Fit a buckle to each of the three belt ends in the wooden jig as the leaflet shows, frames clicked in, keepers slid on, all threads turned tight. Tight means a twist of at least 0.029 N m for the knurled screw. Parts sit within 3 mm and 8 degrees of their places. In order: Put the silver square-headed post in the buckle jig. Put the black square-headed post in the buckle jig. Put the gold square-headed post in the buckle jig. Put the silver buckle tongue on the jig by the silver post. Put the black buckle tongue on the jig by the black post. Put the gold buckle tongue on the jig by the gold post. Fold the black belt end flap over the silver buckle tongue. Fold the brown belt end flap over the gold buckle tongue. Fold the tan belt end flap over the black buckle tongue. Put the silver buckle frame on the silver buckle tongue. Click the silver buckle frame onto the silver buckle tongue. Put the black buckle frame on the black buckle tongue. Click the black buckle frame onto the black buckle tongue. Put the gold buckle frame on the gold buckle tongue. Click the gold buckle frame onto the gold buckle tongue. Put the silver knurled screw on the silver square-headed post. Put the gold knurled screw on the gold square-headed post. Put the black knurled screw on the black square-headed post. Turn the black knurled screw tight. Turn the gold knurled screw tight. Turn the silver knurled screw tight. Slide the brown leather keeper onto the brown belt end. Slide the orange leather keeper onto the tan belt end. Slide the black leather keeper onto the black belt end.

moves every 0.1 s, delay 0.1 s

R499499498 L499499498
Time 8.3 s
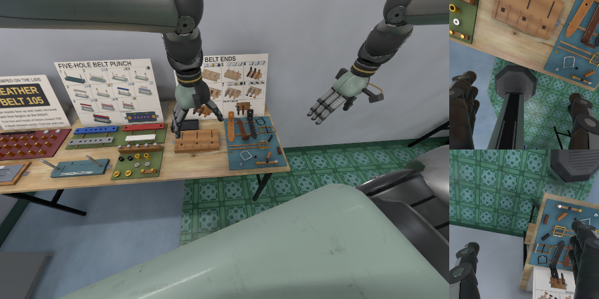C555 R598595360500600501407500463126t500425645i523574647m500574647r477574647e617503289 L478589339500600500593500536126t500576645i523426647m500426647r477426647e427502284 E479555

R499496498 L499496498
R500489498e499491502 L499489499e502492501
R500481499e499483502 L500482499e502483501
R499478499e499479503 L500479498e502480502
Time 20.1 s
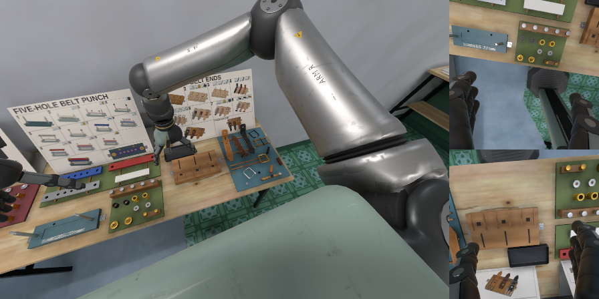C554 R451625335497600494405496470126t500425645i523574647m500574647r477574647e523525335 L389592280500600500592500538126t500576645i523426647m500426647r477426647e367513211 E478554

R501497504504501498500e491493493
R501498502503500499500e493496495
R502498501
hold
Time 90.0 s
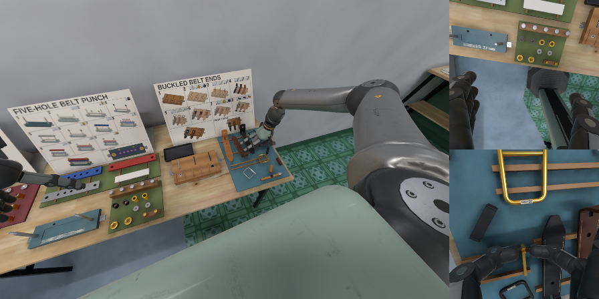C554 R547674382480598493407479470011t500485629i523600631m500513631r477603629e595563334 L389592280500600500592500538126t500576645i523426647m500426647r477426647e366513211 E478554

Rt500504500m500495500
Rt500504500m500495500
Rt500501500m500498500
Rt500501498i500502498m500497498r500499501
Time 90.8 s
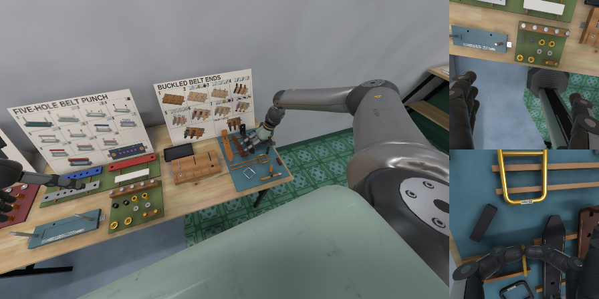C554 R547674382480598493407479470000t500490629i523596635m500507630r477600631e595563334 L389592280500600500592500538126t500576645i523426647m500426647r477426647e366513211 E478554

R500491499i500497502r500494505
R495484497i500497502r500493505
R487480494r500493505
R472483489i500498501r500496503e493491505
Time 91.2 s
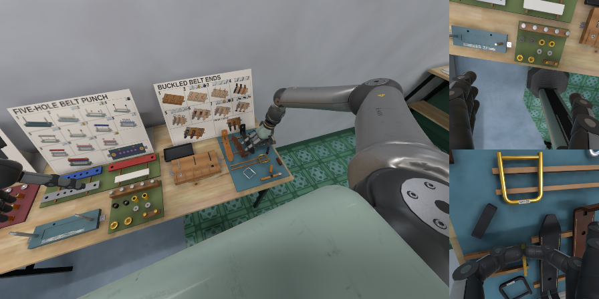C554 R546671381480598493407479470000t500490628i523590639m500507630r477593637e596561334 L389592280500600500592500538126t500576645i523426647m500426647r477426647e366513210 E478554

R459490484500500499500i500498501r500495503
R453495483i500498501r500497502
R452498482i500496502r500499500
R453499481500500499500i500496502r500499500
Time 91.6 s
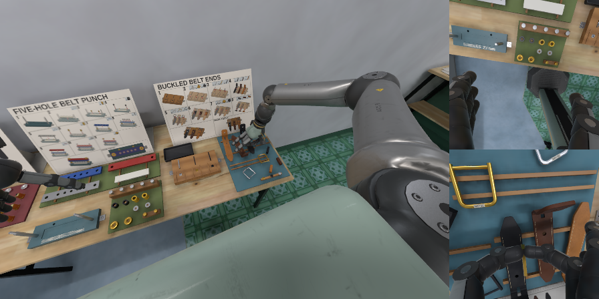C554 R531665376481598493407480470000t500490628i523588641m500507630r477587641e592559336 L389591280500600500592500538126t500576645i523426647m500426647r477426647e366513211 E478554

R453499481
R453499482i500496502r500496502e469502511
R453499482i500496502r500495503
R453499482500500499500t500504498i500496502m500494497r500495503
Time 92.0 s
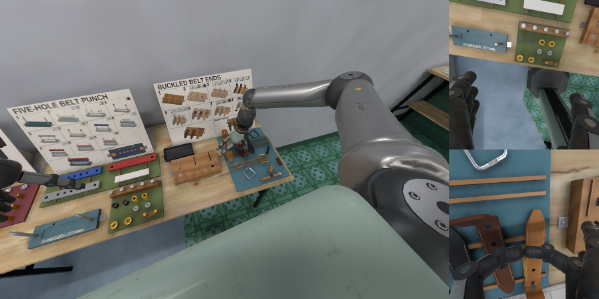C554 R510666368482598493407481470000t500490628i523584643m500507630r477585642e580561341 L389591280500600500592500538126t500576645i523426647m500426647r477426647e367513210 E478554

R453500481t500502499m500497499
R453499482i500501499r500501499
R454499482i500504498r500503498e459503505
R453499482500501500500i500505497r500504497
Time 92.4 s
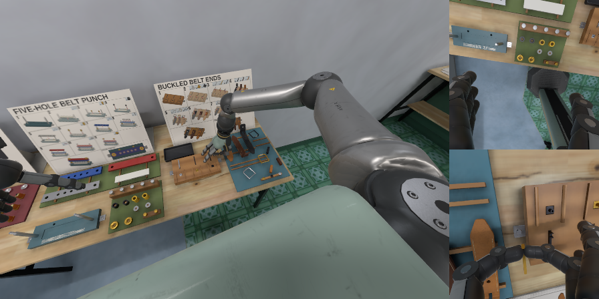C554 R490666360484598493406482470000t500490629i523580644m500507630r477581644e565563344 L389592280500600500592500538126t500576645i523426647m500426647r477426647e367513211 E478554

R455499483500501499500i500505497r500504497
R460499484
R465500486
R474502489500500500500
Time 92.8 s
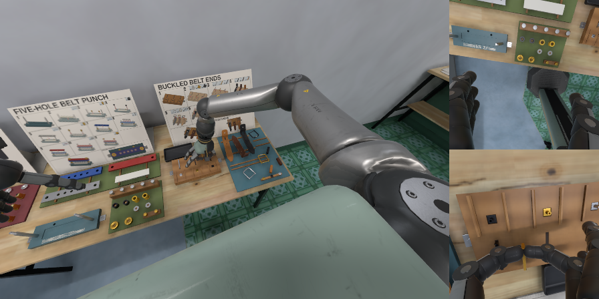C554 R470666353485599493406483471000t500490629i523585641m500507630r477585641e547565345 L389592280500600500592500538126t500576645i523426647m500426647r477426647e367513211 E478554

R482503493
R491502496
hold
Ri500501500r500501500
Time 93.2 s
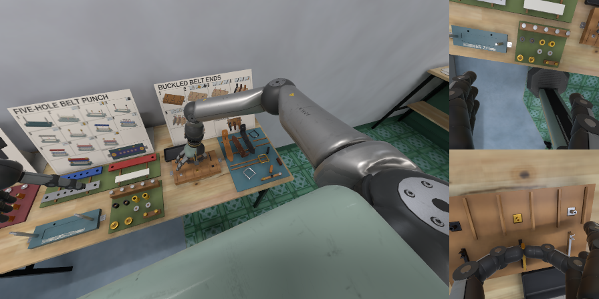C554 R461667350485599492406483471000t500490629i523586641m500507630r477586641e539567343 L389592280500600500592500538126t500576645i523426647m500426647r477426647e367513211 E478554

hold
hold
hold
R502499500
hold
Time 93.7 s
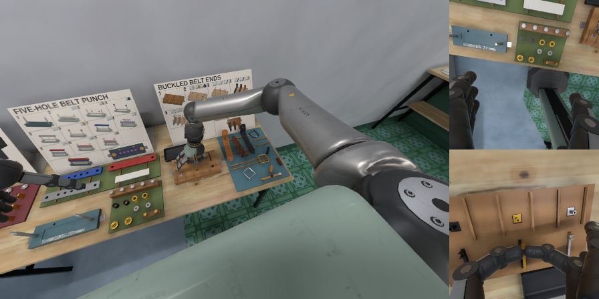C554 R461667350485599492406483471000t500490629i523587640m500507630r477587640e539567343 L389592280500600500592500538126t500576645i523426647m500426647r477426647e367513211 E478554

R502500500
hold
hold
hold
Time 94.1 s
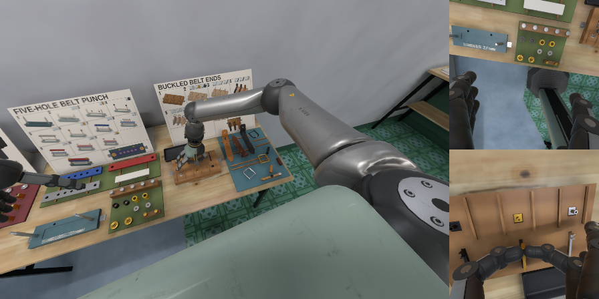C554 R461668350485599492406483471000t500490629i523587641m500507630r477587641e539567343 L389592280500600500592500538126t500576645i523426647m500426647r477426647e367513211 E478554

R501502499500499500500
R501505499500498500500
R501505499500498500500
R502504499
hold
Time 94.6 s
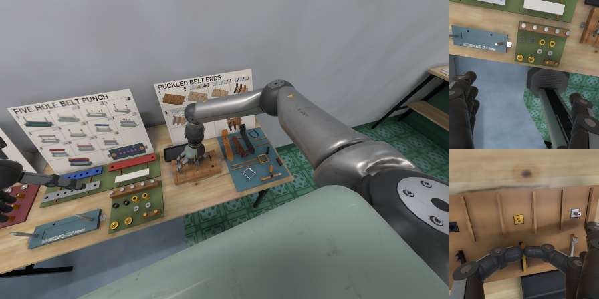C554 R461669350485599492406483469000t500490629i523587641m500507630r477587641e538568343 L389592280500600500592500538126t500576645i523426647m500426647r477426647e367513211 E478554

R503501500
hold
R503500500
R502500501501500500500
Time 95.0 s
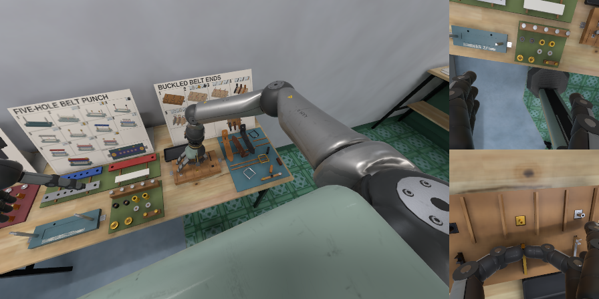C554 R462670350485599492406483469000t500490628i523587641m500507630r477587641e538569343 L389592280500600500592500538126t500576645i523426647m500426647r477426647e367513211 E478554

R500500501
R500501500502500500500
R500501499502500501500
hold
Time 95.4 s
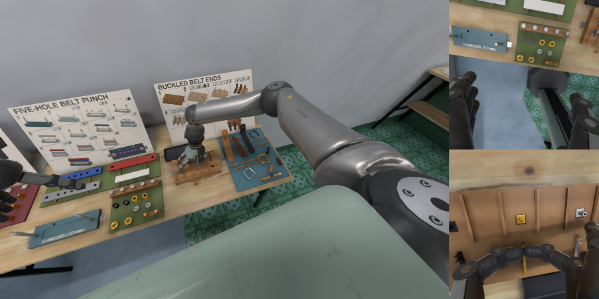C554 R462671350485599494406484469000t500490628i523587641m500507630r477587641e538569343 L389592280500600500592500538126t500576645i523426647m500426647r477426647e367513211 E478554

R501500500
hold
hold
Rt500501500m500498499
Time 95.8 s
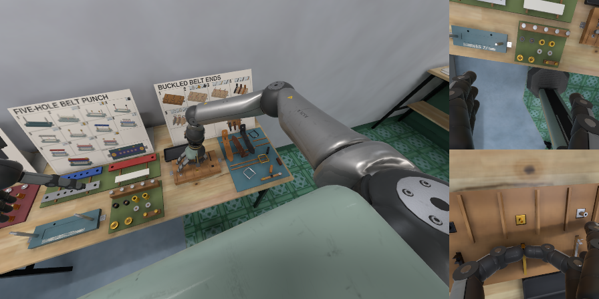C554 R461671351484599495407483469000t500490628i523587641m500507630r477587641e539569343 L389592280500600500592500538126t500576645i523426647m500426647r477426647e367513211 E478554

Rt500500501m500499500
Rt500499500m500501500
hold
Rt500498500m500502500
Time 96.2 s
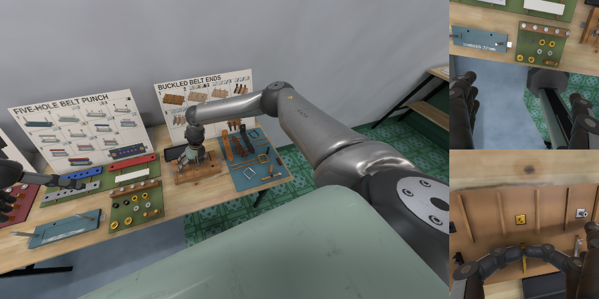C554 R461671351484599495407483469000t500490629i523587641m500507631r477587641e539569343 L389592280500600500592500538126t500576645i523426647m500426647r477426647e367513211 E478554

Rt500498500
Rt500494500i500501499m500506500r500501499
Ri500508495m500506500r500508495
Rt500496500i500511492r500511492
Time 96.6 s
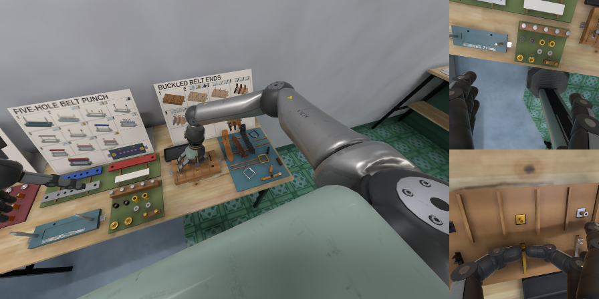C554 R461671351484599495407483469005t500487629i523587640m500510631r477587640e539569343 L389592280500600500592500538126t500576645i523426647m500426647r477426647e367513211 E478554

Rt500499500i500512491m500502500r500512491
Ri500505495r500509493
Ri500507493
Ri500507494r500503497
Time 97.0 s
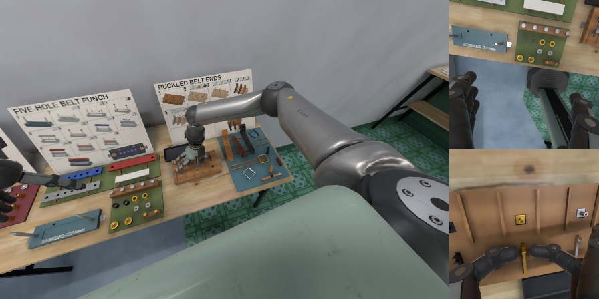C554 R461671351484599495407483469013t500484628i523596635m500514631r477599632e539569343 L389592280500600500592500538126t500576645i523426647m500426647r477426647e367513211 E478554

Ri500508493
Ri500504496r500501499
R501495499i500502498
R501489499
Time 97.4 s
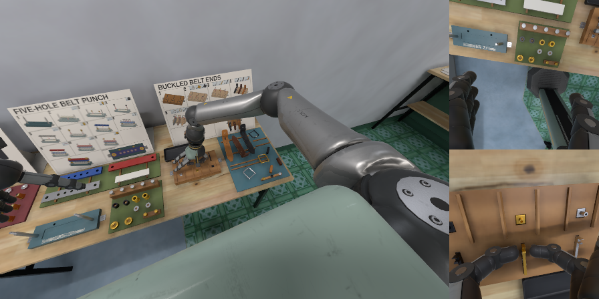C554 R461671351484599494407483469013t500484629i523602630m500514631r477602629e539569343 L389592280500600500592500538126t500576645i523426647m500426647r477426647e367513211 E478554

R502483500e501489502
R502480500i500504497e502487502
R501480499e500488502
R501483499i500502498
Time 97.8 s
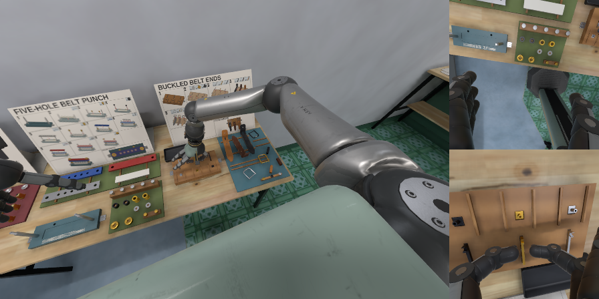C554 R462665351484599495407483469013t500484629i523601631m500514631r477602629e540565344 L389592280500600500592500538126t500576645i523426647m500426647r477426647e367513211 E478554

R501488499
R501494500
hold
hold
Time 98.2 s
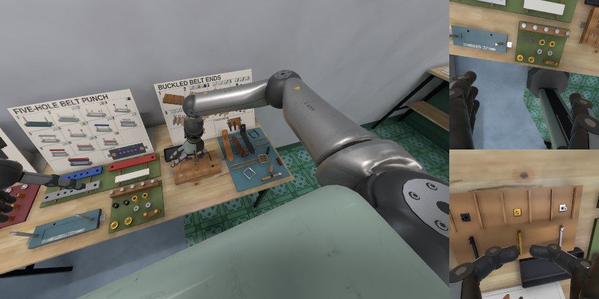C554 R461660351484599495407483469013t500484629i523603629m500514631r477602629e541562344 L389592280500600500592500538126t500576645i523426647m500426647r477426647e367513211 E478554

hold
Rt500497503m500502502
Rt500485513m500514512
Rt500467518m500536518
Rt500452515m500549514
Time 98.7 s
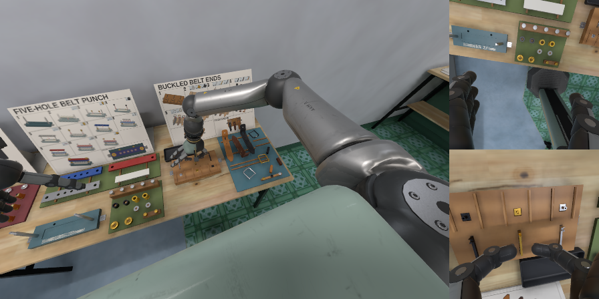C554 R461660351484599494407483469026t500478635i523603629m500521638r477602629e540562344 L389592280500600500592500538126t500576645i523426647m500426647r477426647e367513211 E478554

Rt500455507m500545505
Rt500466499m500529498
Rt500481497
hold
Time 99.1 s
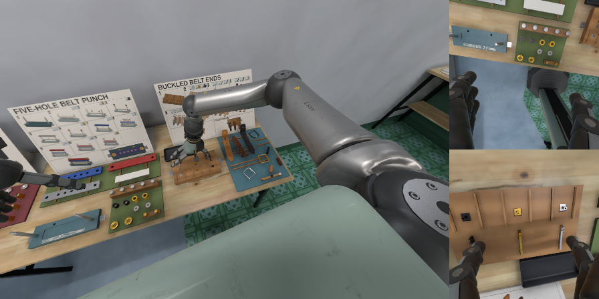C554 R461660351484599494407483469123t500430647i523603629m500571647r477602629e540562344 L389592280500600500592500538126t500576645i523426647m500426647r477426647e367513211 E478554

hold
R502493499t500503499m500496500
R502487500t500507499m500492500
R506485504501497500500t500510499m500490500
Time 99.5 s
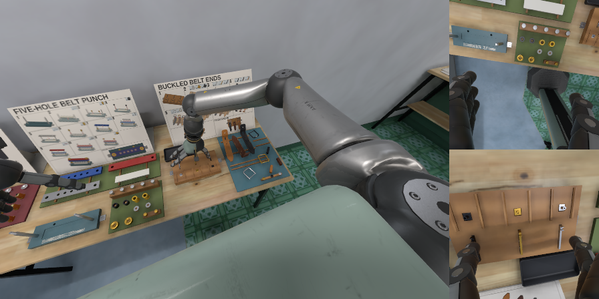C554 R462658351484599495407483468126t500427645i523603629m500571647r477602629e541561344 L389592280500600500592500538126t500576645i523426647m500426647r477426647e367513210 E478554

R511486508502493499500t500510500m500489500
R516489513502490499500t500510500m500489500
R520493517501488499500t500508500m500489500
R521495519502487500500t500507500m500489500
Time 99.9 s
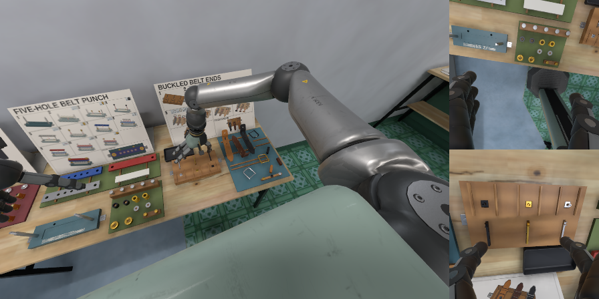C554 R466653355486599495411485457101t500439645i523603629m500558647r477602629e544557345 L389592280500600500592500538126t500576645i523426647m500426647r477426647e367513211 E478554

R521497518502486500500t500506500m500489500
R522498518502486499500t500506500m500488500
R521499518502486499500t500507500m500488500
R521499518502486499500t500508500m500488500
